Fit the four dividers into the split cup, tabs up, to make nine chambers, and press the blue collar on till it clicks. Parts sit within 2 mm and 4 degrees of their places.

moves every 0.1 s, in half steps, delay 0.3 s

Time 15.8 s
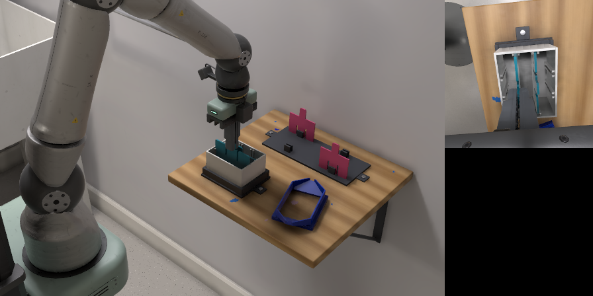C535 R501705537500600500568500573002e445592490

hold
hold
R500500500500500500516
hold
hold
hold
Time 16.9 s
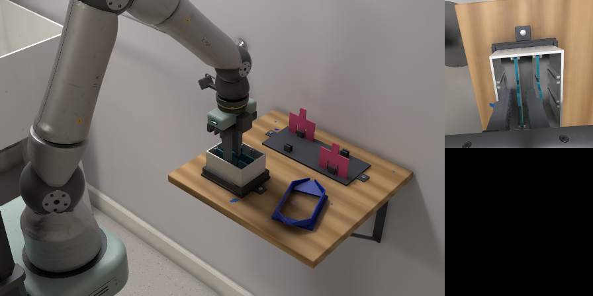C535 R501710537500600500568500573018e448593491

R596474507
R598480507
R598486509
R600492508
R602496507
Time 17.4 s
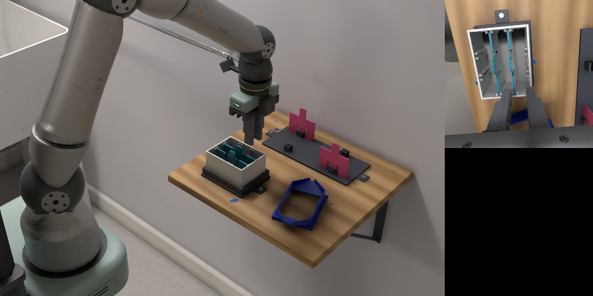C535 R515699538500600500568500573018e452595491

R602498507
R598504509
R590510507
R566518506
R543520504
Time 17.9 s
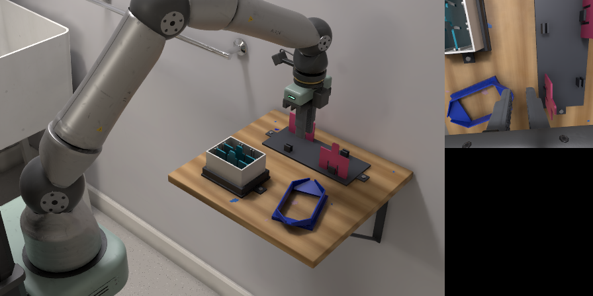C535 R544697540500600500568500573018e472606495

R520514503
hold
hold
hold
hold
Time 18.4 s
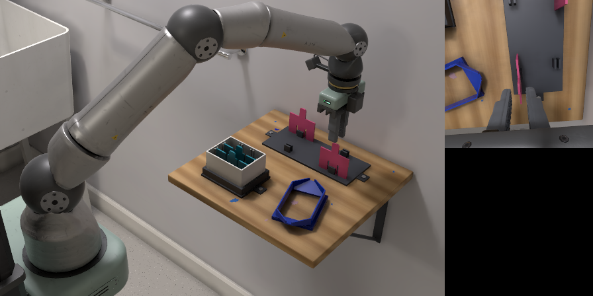C535 R560701541500600500568500573018e484618499

R500512500
R500526500
R500530500
R500524500
R500514500
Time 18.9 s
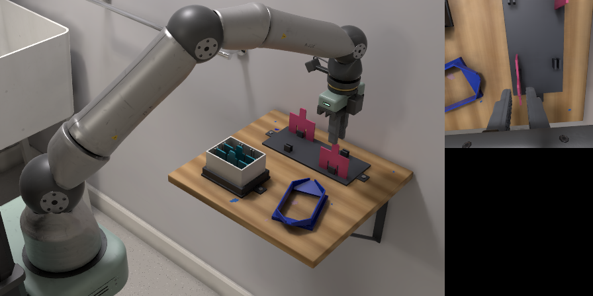C535 R560703541500600500568500573018e484618499

R500504500
hold
R500500500500498500482
R500500500
hold
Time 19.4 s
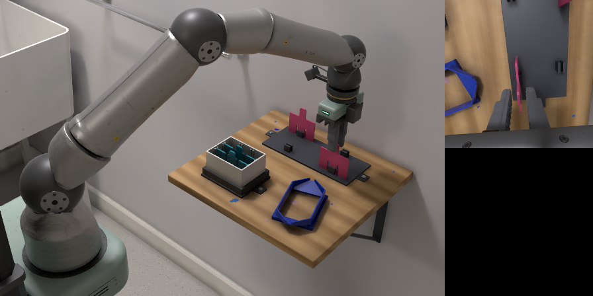C535 R559707541500600500568500573018e485619499

hold
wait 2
R500476500
R498452501500504500500
R487452500500516500500
R479464498501526502500
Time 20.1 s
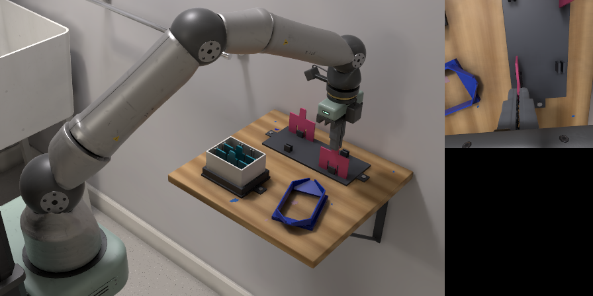C535 R559707541500600500568500574002e485619499

R467472495501532502500
R461476495500536500500
R459480495500536500500
R458482498500536500500
R457482496498536501500
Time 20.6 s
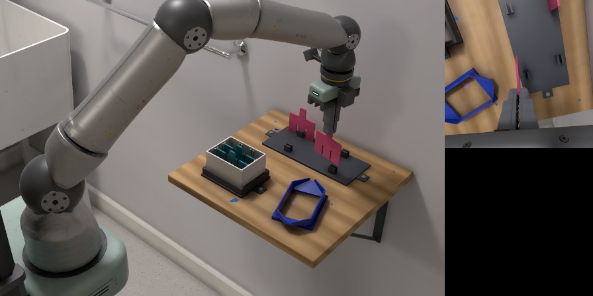C535 R554696540500600500582500557002e479613498

R457484496498536501500
R457486496501536502500
R457486496500534500500
R457486496500534500500
R455486496500536500500
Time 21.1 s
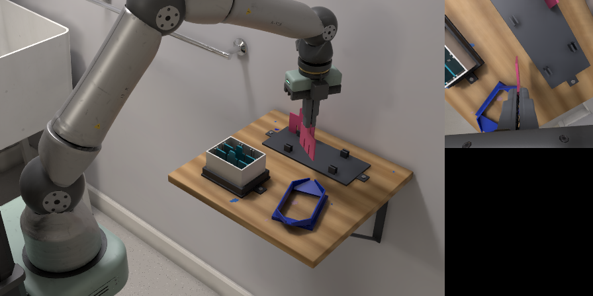C535 R542691539500600500597500525002e468604498

R455488495498536501500
R455490495499536502500
R455490496501536502500
R455490496500536500500
R455492496500534500500
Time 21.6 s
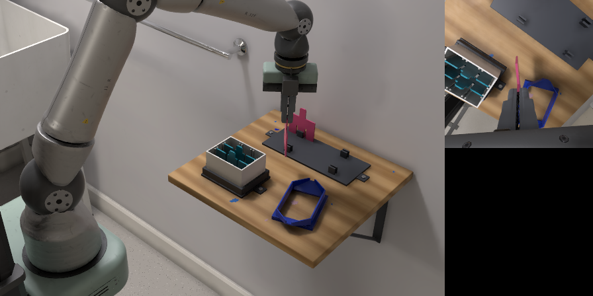C535 R529687538500600500600500491002e457598496

R455494496500534500500
R455494495498536501500
R455496495498536501500
R457500496500534500500
R462504497500530500500
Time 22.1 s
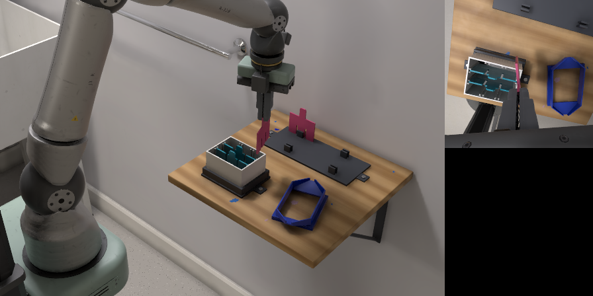C535 R517685537500600500590500457002e446593493

R472508498501524502500
R485510498501516502500
R494508500500508500500
hold
hold
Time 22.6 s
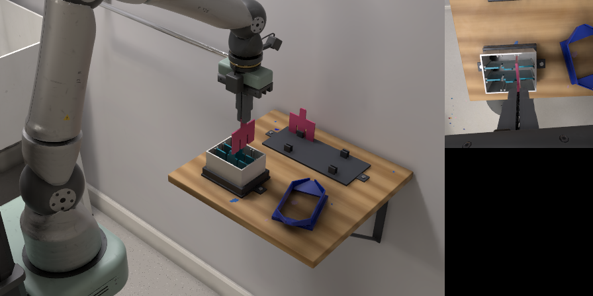C535 R507686536499600500575500434002e438590491

hold
R500514500
R501528502500502500500
R501530502
R500526500
R499528498
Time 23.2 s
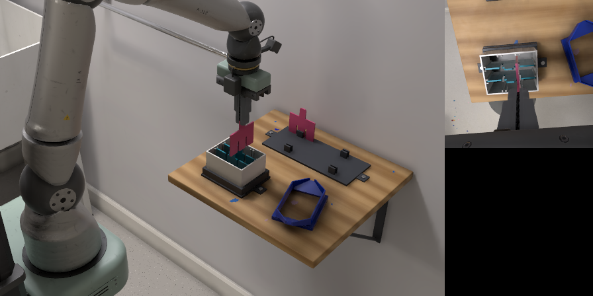C535 R506688536500600500573500432002e438590491

R500536500
R500546500
R500552500
R500542500
R500528500
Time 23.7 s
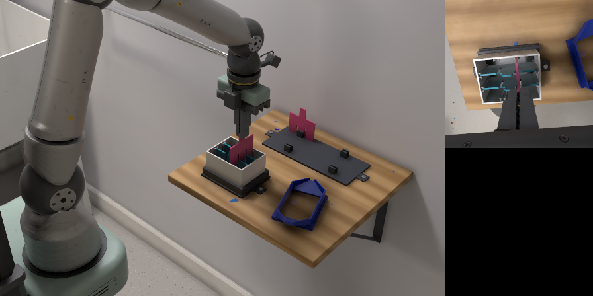C535 R506697536500600500573500431002e442592493

R500514500
hold
hold
R500500500500500500516
hold
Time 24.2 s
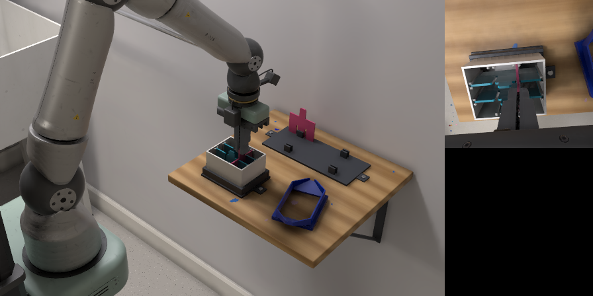C535 R506706536500600500573500431002e446594496

hold
hold
R500494500
R501478502500496500500
R504466505500490500500
